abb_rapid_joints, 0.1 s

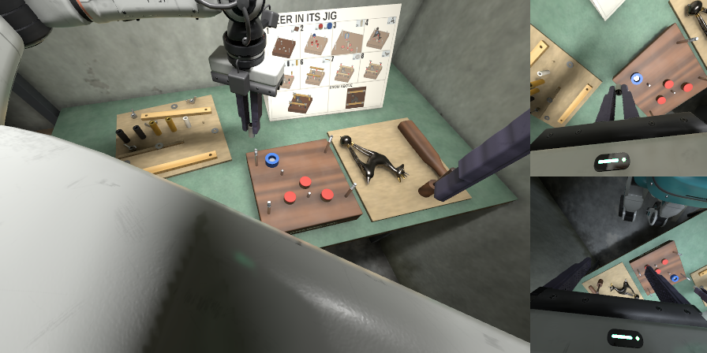R joints 125 50 -94 123 -58 97 -106, 323 -185 319, 0 0 -100, 0 100 0, 128. L joints 96 48 -95 106 -86 89 62, 447 213 164, 0 1 -100, 7 -100 -1, 15. Torso joints 363. Base. Head 25 59. Camera 131 29 536, 46 22 -86, 42 -91 0
T_ROB_R: MoveAbsJ [125.3,49.9,-93.9,122.8,-58.2,97.0,-105.8], vmax, fine, tool0;
T_ROB_R: g_MoveTo 128.0;
T_ROB_L: MoveAbsJ [96.1,47.6,-95.0,106.4,-86.5,88.6,62.3], vmax, fine, tool0;
T_ROB_L: g_MoveTo 15.0;
Set_torso [362.8];
Set_base [0.0,0.0,0.0];
Set_head [25.0,59.2];

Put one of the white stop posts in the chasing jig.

T_ROB_R: MoveAbsJ [125.8,49.7,-93.5,122.2,-57.6,97.6,-106.0], vmax, fine, tool0;
T_ROB_L: MoveAbsJ [97.7,40.3,-95.5,108.6,-84.7,87.5,71.5], vmax, fine, tool0;
T_ROB_L: g_MoveTo 0.0;
Set_torso [358.0];
